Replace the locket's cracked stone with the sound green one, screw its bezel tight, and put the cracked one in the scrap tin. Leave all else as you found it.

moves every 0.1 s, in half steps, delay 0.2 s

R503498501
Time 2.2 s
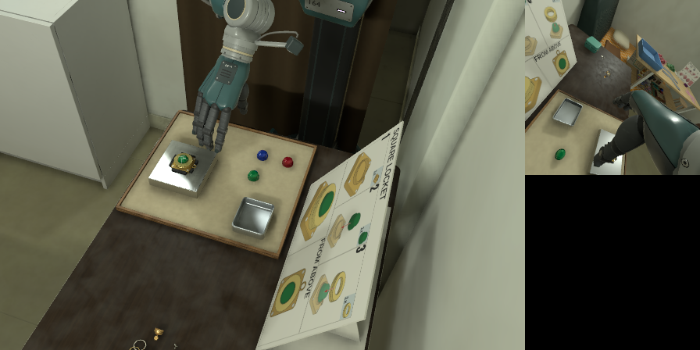C549 R494665430501600500457500410096t515488623i521606624m504606625r487607622l472604602e454624519

hold
Ri501500500r500489501l500498501
Ri502500500m501500500r500458494l502476507
Rm502500500r502437467l506446496
Rm502500500r503451448l507440468
Ri501500500l505464455
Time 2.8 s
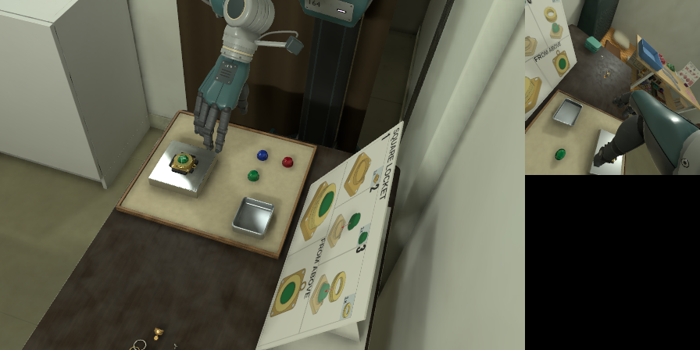C549 R494665430501600500457501410096t515488623i523605624m505606625r487575619l473587608e454624519

Rl501490466
Rl500501485
Rr500500498
R503498501r500501496l500501497
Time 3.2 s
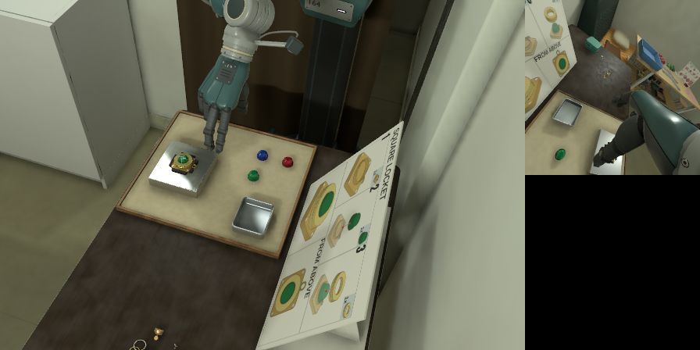C549 R494665430501600500457500410096t515488623i524605624m506606625r490539571l479538564e454624519

R503490501r500501496e500492500
R503478501r500500498e500480500
R504466502r500500499e500470500
R504458502e500464500
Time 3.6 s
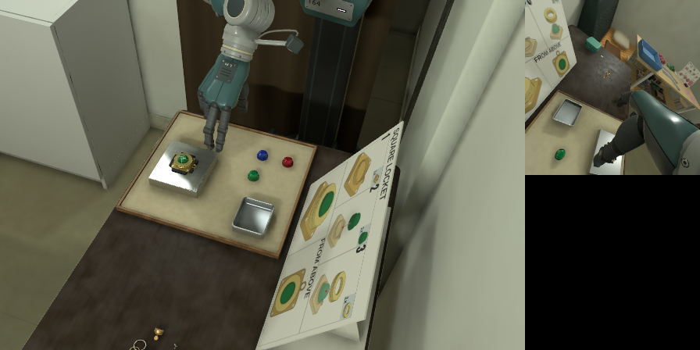C549 R494664429501600500457500410096t515488623i524605624m506606625r490540567l478539560e454623519

R503450501e502458499
R503454501e502460499
R503460501e500464500
R501462502e499466498
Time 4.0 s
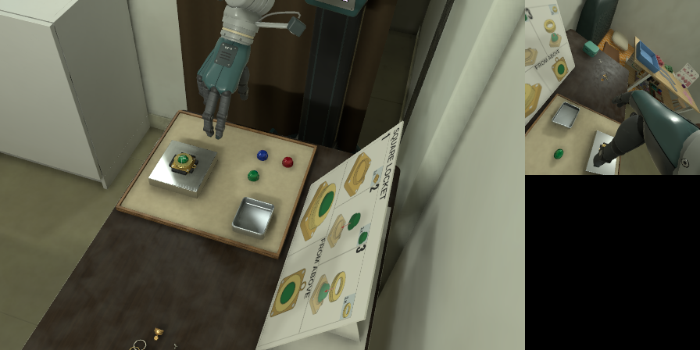C549 R494654430501600500457500410096t515488623i524605624m506606625r490540566l478539559e454615520

R503460501e499462498
R503456501e500456500
R503458501e502458499
R503460501e500464500
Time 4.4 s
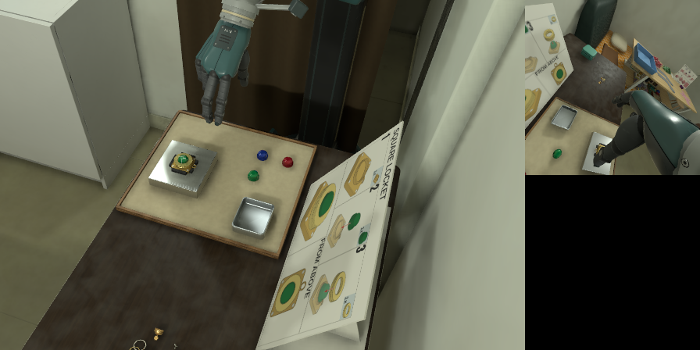C549 R494646430501600500457501410096t515488623i524605624m506606625r490540566l478539559e454607519

R503462501e499466498
R503458501e499462498
R504456502e500458500
R504458502e500460500
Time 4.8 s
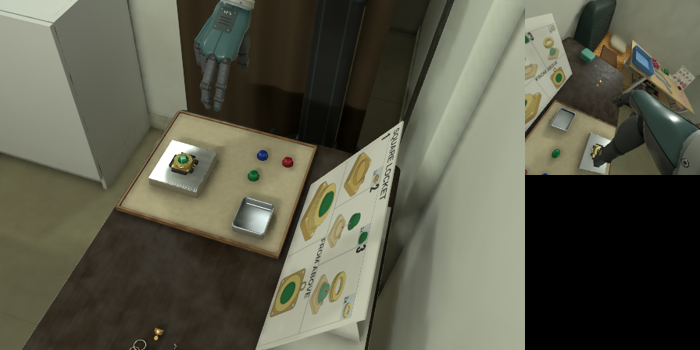C549 R494638430501600500457500410096t515488623i524605624m506606625r490540566l478539559e455598519

R503460501e500462500
R503458501e502462499
R503464501e500466500
R503466501e499468498
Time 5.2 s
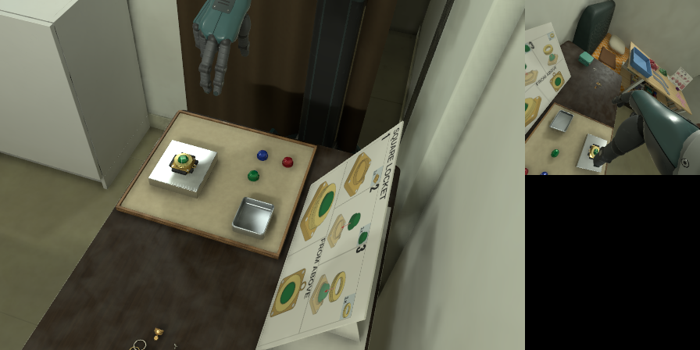C549 R494628430501600500457501410096t515488623i524605624m506606625r490540566l478539559e454589520

R503460501e499462498
R504452502e500456500
R504456502e500458500
R503460501e499462498
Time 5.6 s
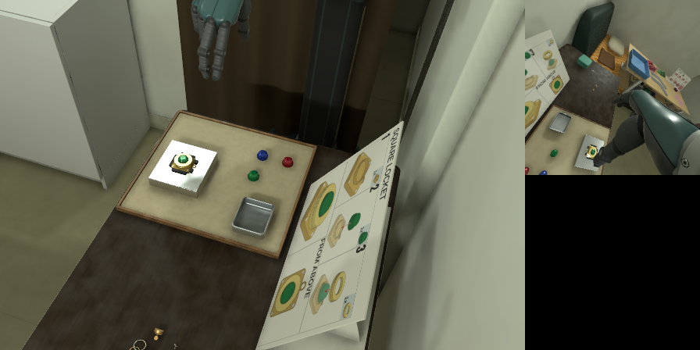C549 R494620429501600500457500410096t515488623i524605624m506606625r490540566l478539559e454581519

R503466501e499464498
R503474501e499472498
R504486502e501486497
hold
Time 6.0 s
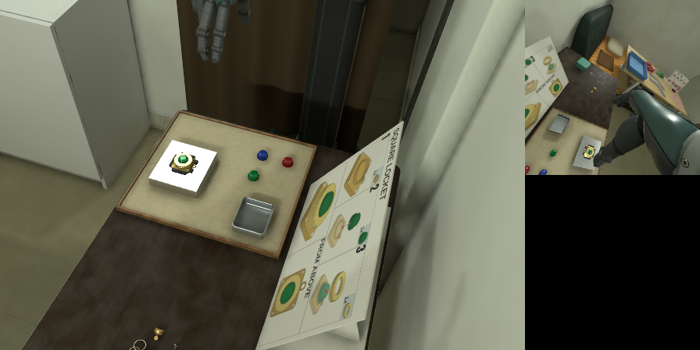C549 R494612430501600500457500410096t515488623i524605624m506606625r490540566l478539559e454572519

hold
R503498501
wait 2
B503500500
B511501500
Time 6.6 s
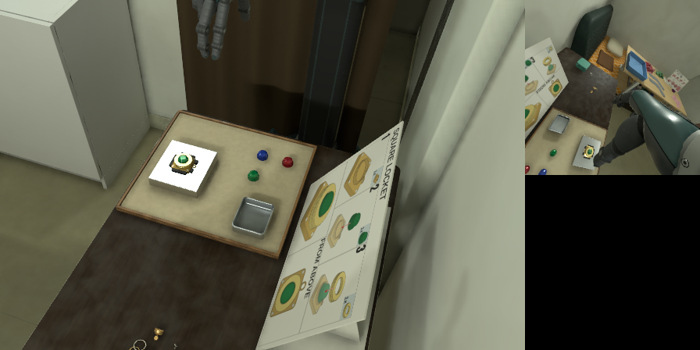C549 R494611430501600500457500410096t515488623i524605624m506606625r490540566l478539559e454570519

B522502500
B532503500
B536503500
B534502500
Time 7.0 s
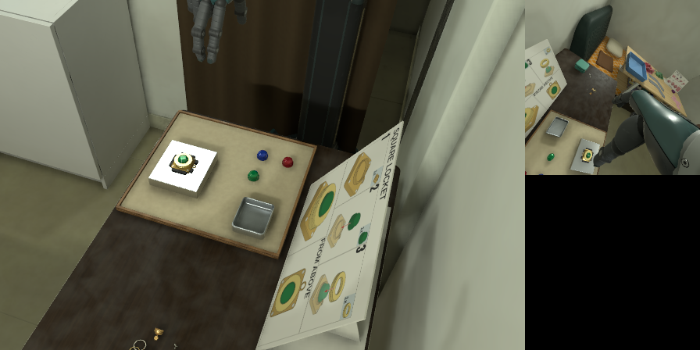C549 R492611425501600500457500410096t515488623i524605624m506606625r490540566l478539559e453570515

B525502500
B513501500
hold
hold
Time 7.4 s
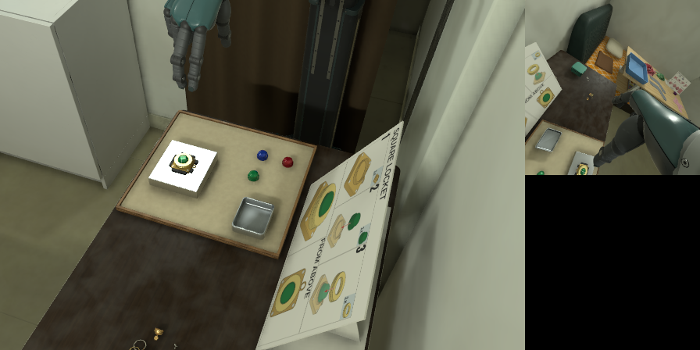C549 R486612411501600501457501410096t515488623i524605624m506606625r490540566l478539559e447570502

hold
hold
hold
hold
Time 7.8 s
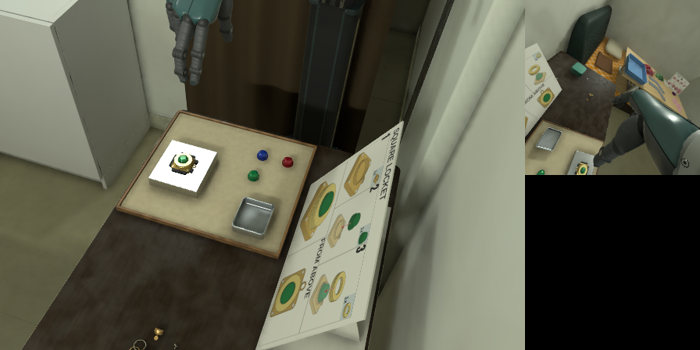C549 R487610413501600500457500410096t515488623i524605624m506606625r490540566l478539559e447569502

hold
hold
R504500502
R506504499501500497500
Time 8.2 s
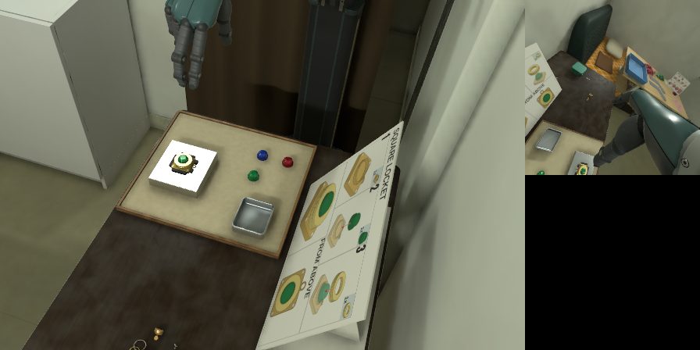C549 R487611412501600500457501410096t515488623i524605624m506606625r490540566l478539559e447570502

R512514498501502490500
R520524495502504483500
R528534493502506476500e500520496
R538544490502508467500e500522496
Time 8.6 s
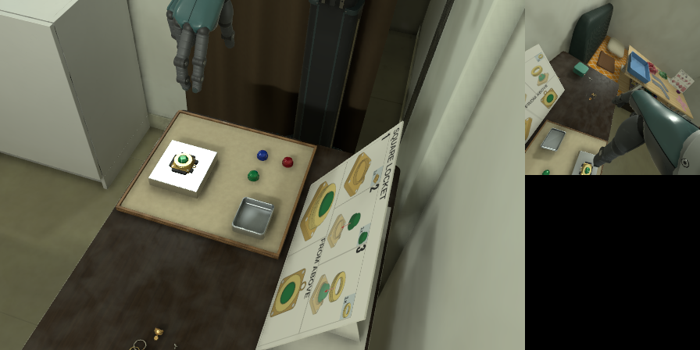C549 R488613411506600501456503410096t515488623i524605624m506606625r490540566l478539559e447571501

R548552491501512458500e499532494
R556552489502516451500e497544495
R562550488502520443500e499546494
R570544486502524435500e498550497
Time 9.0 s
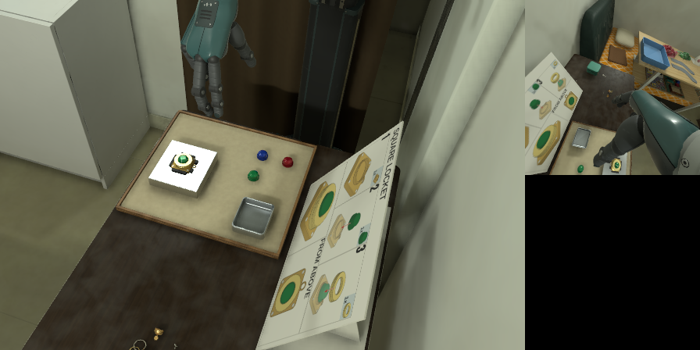C549 R498623409532595501452518414096t515488623i524605624m506606625r490540566l478539559e447576500

R575534483504528429500e498554497
R579518481504532422500e500556500
R579502481506536416500e499552503
R573484479509540410500e500552504
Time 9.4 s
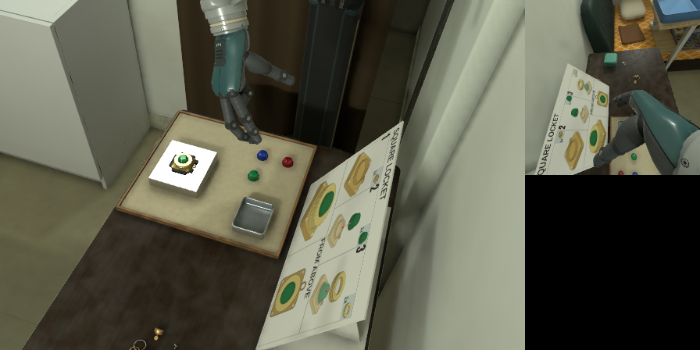C549 R514630405573568494452544424096t515488623i524605624m506606625r490540566l478539559e447586499

R566466479512542404500e503560505
R554452478515544400500e504560507
R537444479519544395500e503556510
R514438480522542389500e503560514
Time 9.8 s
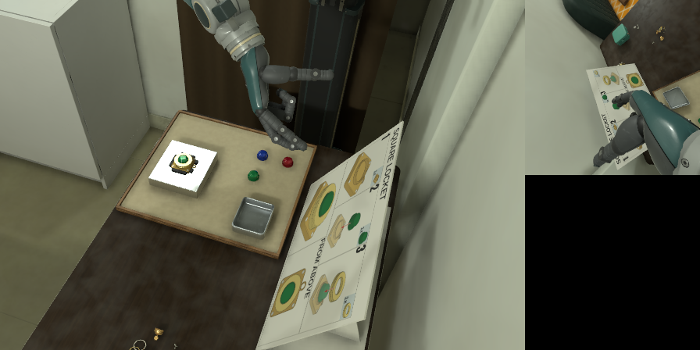C549 R529623399595509471474577441096t515488623i524605624m506606625r490540566l478539559e447597500

R492440482524540383500e506564515
R471448484526538380500e506564519
R452460488529536376500e509566520
R433476492528534374500e511568524
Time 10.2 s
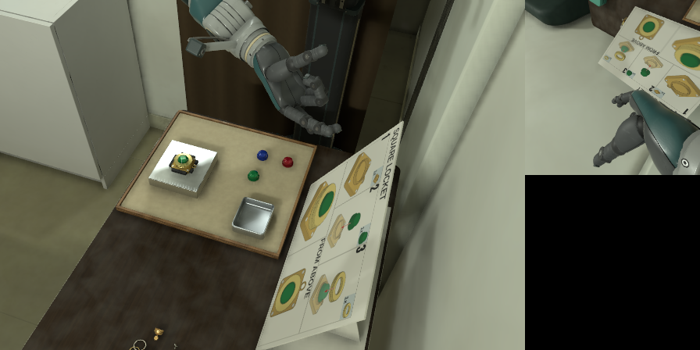C549 R530610394569454444522587455096t515488623i524605624m506606625r490540566l478539559e448609502

R419492500524532372500e512566525
R410512507521532371500e513564527
R402532514518532370500e516562528
R399548520515532372500e517558530
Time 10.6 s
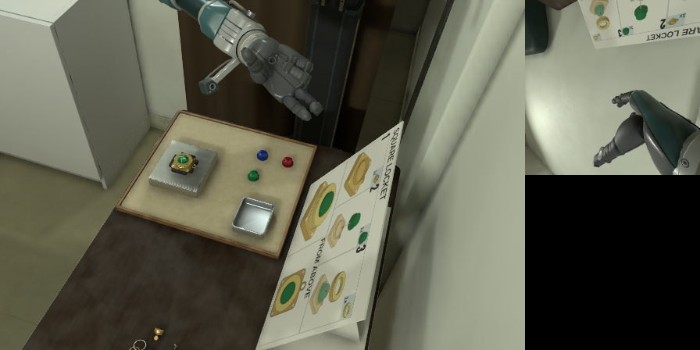C549 R510605391486440421582538457096t515488623i524605624m506606625r490540566l478539559e449621506

R397564529509536373500e518554529
R401578536505540378500e519550526
R407588543500546383500e521548525
R414594551498550386500e523544524
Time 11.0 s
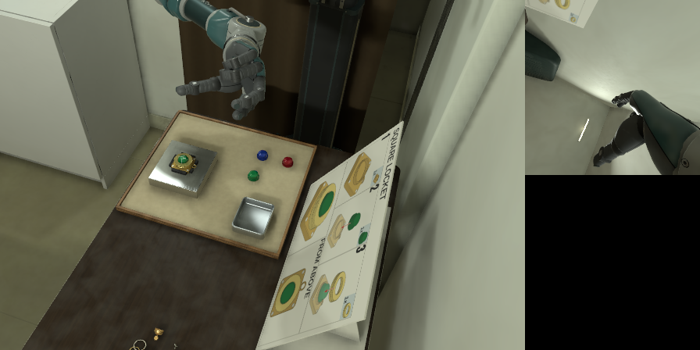C549 R485619395431492428570466437096t515488623i524605624m506606625r490540566l478539559e452633513

R425600558496554392500e524540523
R436604566497558401500e525538520
R450604570497560410500e526536517
R465600573498562416500e525532516
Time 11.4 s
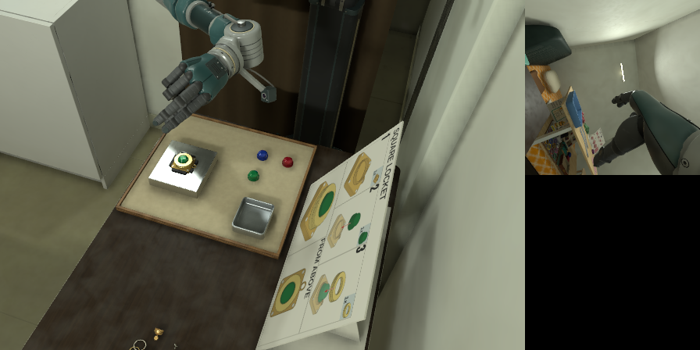C549 R466643408429554455498434424096t515488623i524605624m506606625r490540566l478539559e457642518

R478592575501562424500e524528514
R488582573504558434500e524526514
R498572570505554444500e523522512
R504562564507550452500e519518510
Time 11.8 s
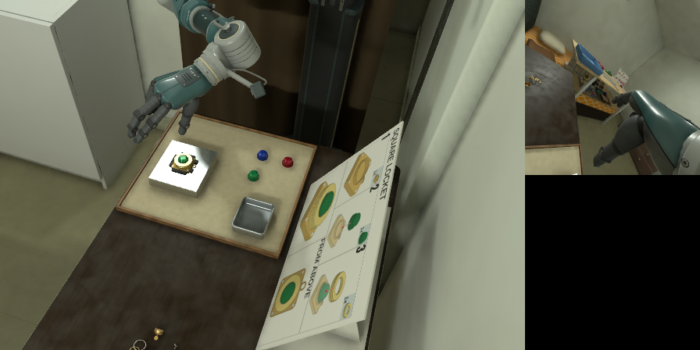C549 R460666424460589480432456441096t515488623i524605624m506606625r490540566l478539559e461649523

R508552560508544461500e516516507
R511542551508538470500e515514506
R512530541507532475500e514510504
R512522533507524480500e511506503
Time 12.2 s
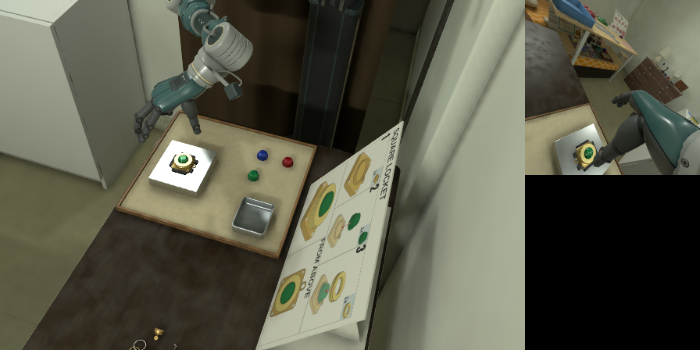C549 R462679438488599494406486469096t515488623i524605624m506606625r490540566l478539559e465654526

R508514523505516488500e505504502
R507508512503508494500
R505502504
hold
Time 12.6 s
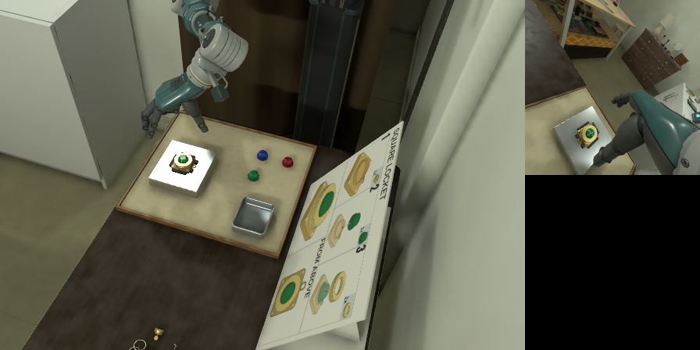C549 R464684444500600499401500484096t515488623i524605624m506606625r490540566l478539559e468656528

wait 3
R504498502
hold
hold
R503500501i500498501
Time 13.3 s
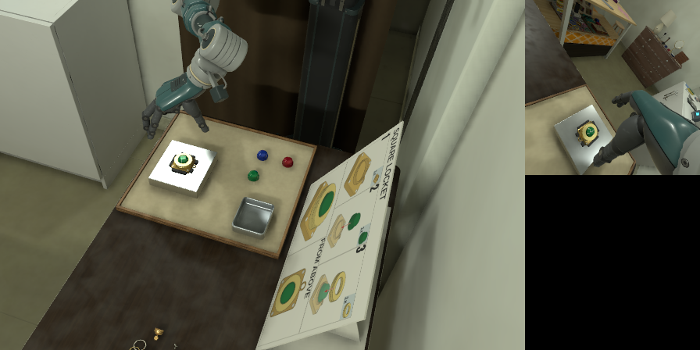C549 R464684445500600500401500484096t515488623i524605624m506606625r490540566l478539559e468656527

R504508500500506500500t500506501i500491501m500494500
R505518502501514502500t500511501i500486501m500488500
R507532501501522502500t500512501i500488500m500488500
R507542501498528501500t500512500i500490500m500488500
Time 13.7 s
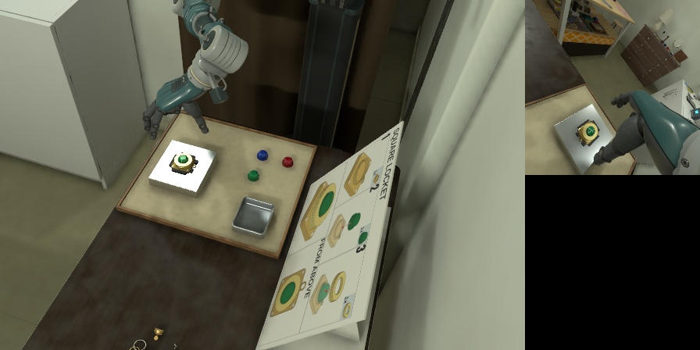C549 R464685445500600500401500487094t515492624i524598626m506602625r490540566l478539559e468656527

R507548501498532501500t500512500i500489500m500488500
R504548500500532500500t500513500i500490500m500488500
R507546501500528500500t500504500i500500499m500499500
R505540502500522500500t500508500i500498500m500497500r500501498l501500499
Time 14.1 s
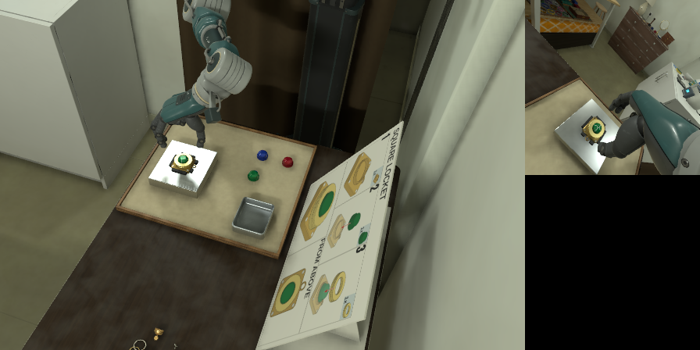C549 R465695445500600500400500508062t515508624i524583626m506586625r490540566l478539559e475658525

R505534502498514501500t500502500m500496500r500501500l501500500
R503526501t500503500m500497500
R503518501t500499500m500498500r500500501l500500501
R501510502
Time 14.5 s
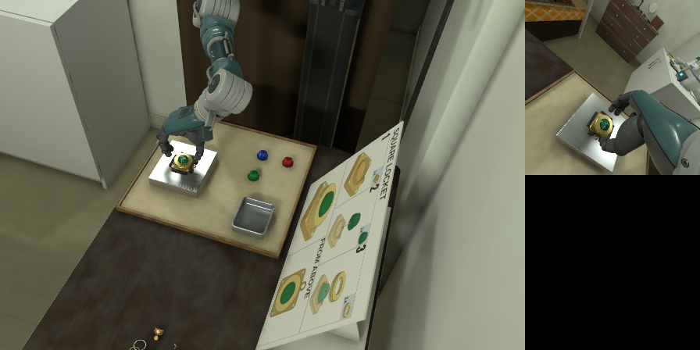C549 R466703444500600500403500523051t515515624i524580626m506581625r490541565l479539559e481660522

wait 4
Rt500501500
hold
hold
R502500499501498502500t500505500i500495500m500495500
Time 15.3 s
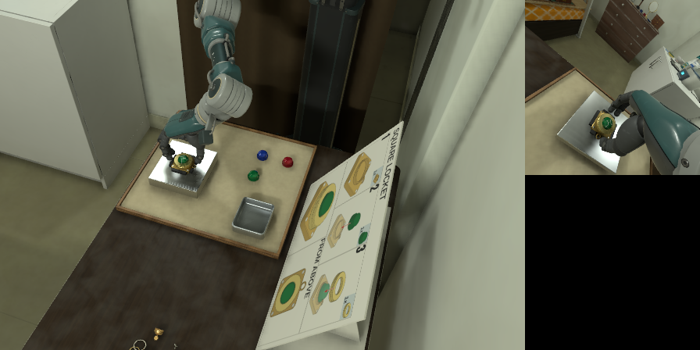C549 R466705445500600499403500522050t515514624i524579626m506580625r490541566l479539560e481660523

R501502497501496502500
R501502497500496500500t500504500i500494500m500495500
R500502500t500504500i500494500m500495500
Rt500504500m500495500
Rt500500499i500498500m500499500
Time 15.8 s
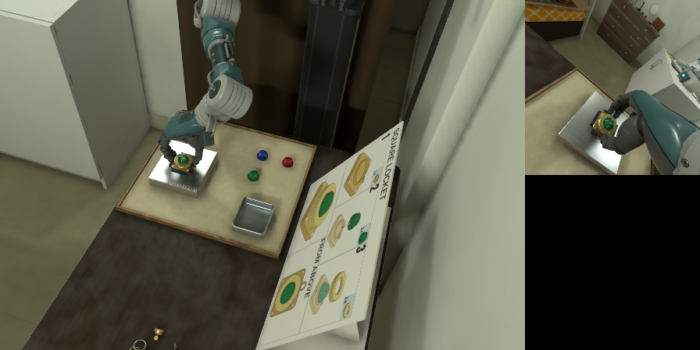C549 R466706444500600500402500521042t515518624i524575626m506575625r490541566l479539560e481660522

Rt500506499i500496499m500499499r500500499l500500499
Rt501511498i499494498m500496498r500500497l500500497
Rt501515497i499492498m500494498l501500497
Rr500500497
Ri499491499r500500497l501501498
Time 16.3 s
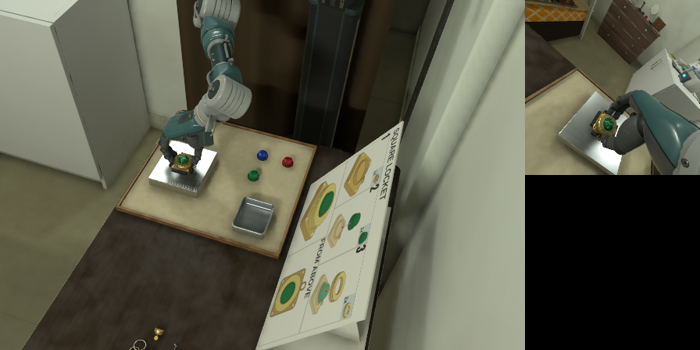C549 R465706444500600500402500520036t515520624i524572625m506571625r490541565l479539558e481660522

R502500499500498500500l500500498
R502500499500488500500r500500497l500500498e487496505
R503498501500476500500i499491498l500500498
R503498501500460500500r500500497l500501498
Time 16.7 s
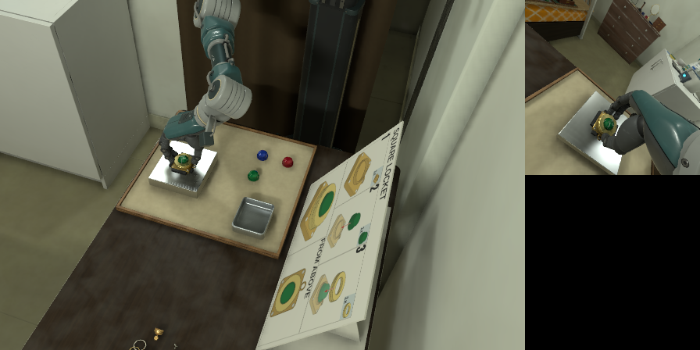C549 R465706444500600500402500520035t515521624i524572626m506571625r490541561l479540555e481660522

R502500499500444500500
R502498499502426499500r499501498l500501498
R503498501502416499500e429484561
R503498501499410498500
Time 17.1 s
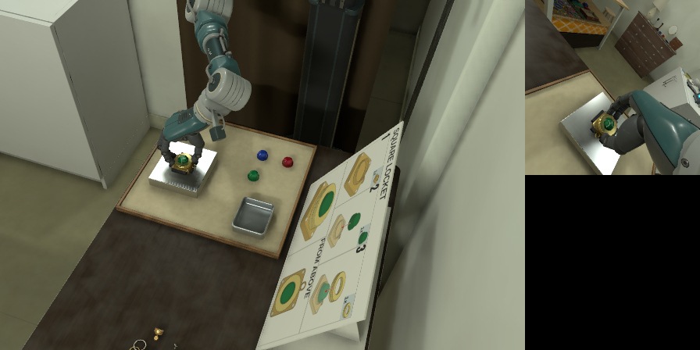C549 R465706444500600500400500492035t515521624i524572626m506571625r491540558l479540553e475660529

R503500501499410498500r500501499l500501499
R503500501499410498500
R505500502502410499500e429450538
R504500502502410499500t502513498r500501499
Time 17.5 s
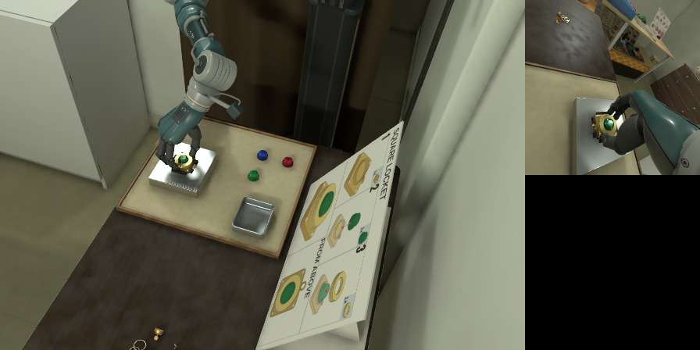C549 R465706444500600500426500433035t515521624i524572626m506571625r490541557l478541551e460655541

R504500502501412497500
R504500502501422497500
R504500502501434497500
R504500502499452498500
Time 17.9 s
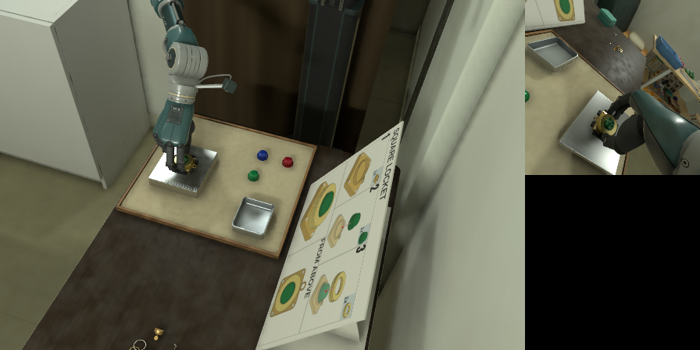C549 R465706444499600500484500401035t515522624i524572626m506571625r490542556l478542551e446644547

R502500503499468498500
R502500503502484499500
hold
R504502502
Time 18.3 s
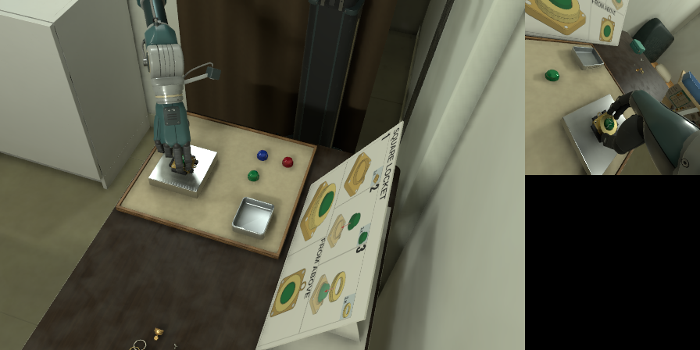C549 R465705444500600499521499402035t515522624i524573626m506571625r490543556l478542551e440636545

R504502502500500500500
hold
hold
R503500501503490501500
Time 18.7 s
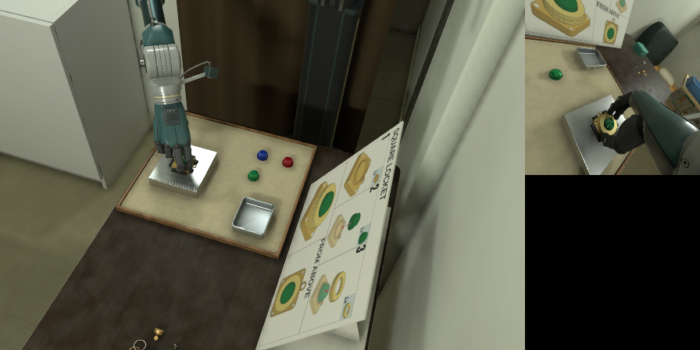C549 R465705444500600499524499403035t515522624i524573626m506571625r490543556l478542551e440636545

R502500499503476501500
R500502500502460499500
R500500500502446499500
R500500500503432501500
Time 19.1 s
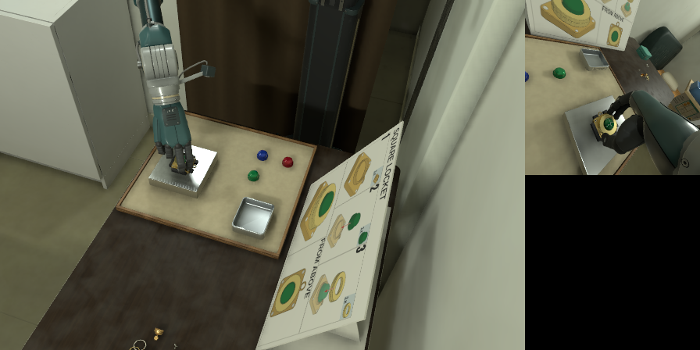C549 R465705443500600500532500405035t515522624i524572626m506571625r490543556l478542551e439635543

R503500501503424501500
R504500502502418499500
R502500503502414499500
R502500503500412500500
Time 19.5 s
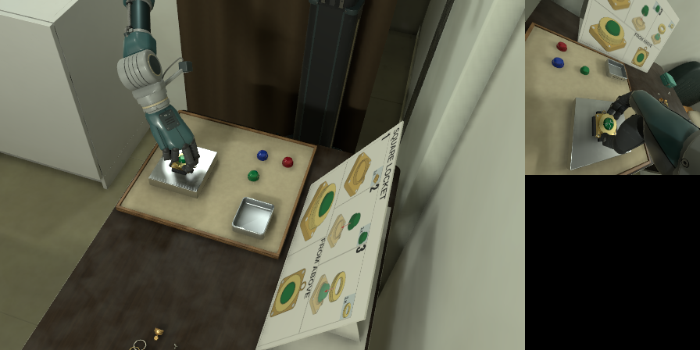C549 R465705443500600500572501430035t516522624i524573626m506571625r490543556l478542551e440633535

R502500503500412500500
R502500503502412499500
R502500503503412501500
R502500503501420502500
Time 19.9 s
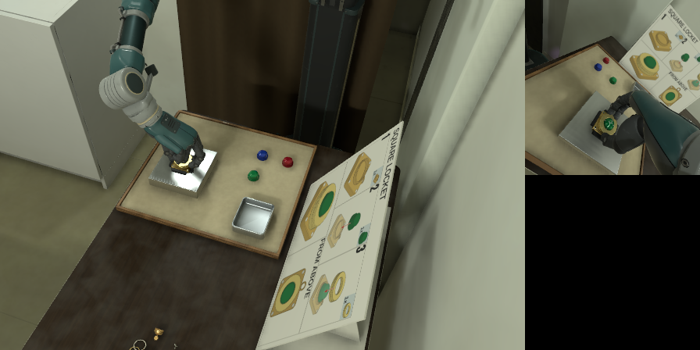C549 R465705443500600499599500487035t516522624i524573626m506571625r490543556l478542551e447632520

R502500503501432502500
R502500503503448501500
R502500503501464502500
R502500503500480500500
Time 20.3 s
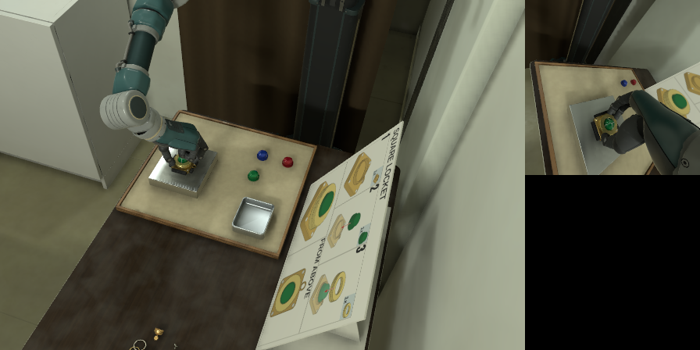C549 R466706443500600499592500539035t516522624i524573626m506571625r490543556l478542551e458629503

hold
hold
R502500503499498503500t501511498i499492498
Rt500505499i500497499m500498499
